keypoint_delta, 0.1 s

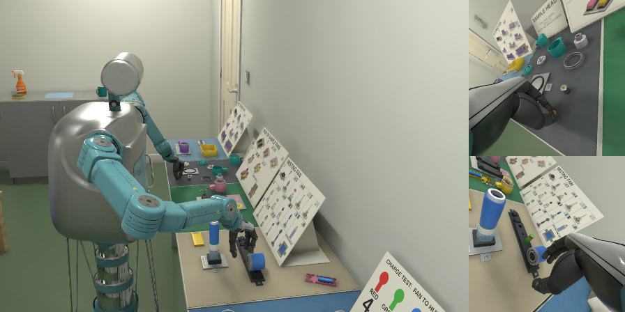R 38 787 1293, 0 100 0, 71 0 70, 44, tips 15 17 124, 23 76 125, 6 76 125. L -275 903 2199, -1 100 0, -50 -1 -87, 1, tips 15 -35 124, 16 -59 126, 7 -44 70. Base. Camera 920, 1 34 94, 100 -2 0

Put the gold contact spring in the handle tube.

R500500500497501496503501502t500500500i500501500m500499500 L501495500502500503498500495t500496499i500504500m500500500
